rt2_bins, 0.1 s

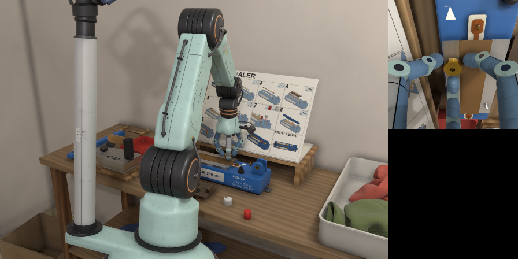R 448 -8 89, 3 0 -100, -73 68 -3, 31, tips 0 -24 147, 21 12 146, -21 12 146. Base. Camera -791 -347 665, 87 33 -35, 35 -94 -1

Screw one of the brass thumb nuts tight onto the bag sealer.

0 128 128 128 126 128 156 199 128 128 128 128 128 128 128 128 128 128 128 128
